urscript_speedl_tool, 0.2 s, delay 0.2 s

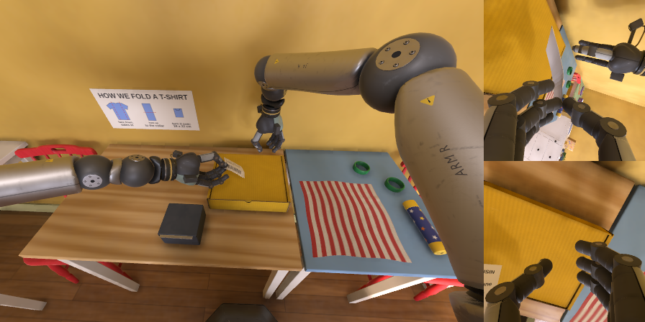R 93 473 530, -1 100 0, 92 1 39, 30, tips 0 -25 145, 23 22 147, 0 23 146, -23 23 147. L -59 426 384, 82 40 42, 31 -91 27, 0, tips 0 7 143, 23 -21 146, 0 -10 144, -23 -21 146. Base. Head 2 46. Camera 632, 0 72 69, 100 0 0

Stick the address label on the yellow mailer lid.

speedl(in_tool([0.000, 0.000, 0.000, 0.00, 0.00, 0.00]), a=5) # right
rq_move(194) # right
set_thumb([0.000, 0.000, 0.000]) # right
set_index([0.000, 0.000, 0.000]) # right
set_middle([0.000, 0.000, 0.000]) # right
set_ring([0.000, 0.000, 0.000]) # right
speedl(in_tool([0.025, 0.026, 0.107, 0.01, -0.04, 0.01]), a=5) # left
rq_move(255) # left
set_thumb([0.000, 0.000, 0.000]) # left
set_index([0.000, 0.000, 0.000]) # left
set_middle([0.000, 0.000, 0.000]) # left
set_ring([0.000, 0.000, 0.000]) # left
set_base([0.000, 0.000, 0.00])
set_head([0.00, 0.00])
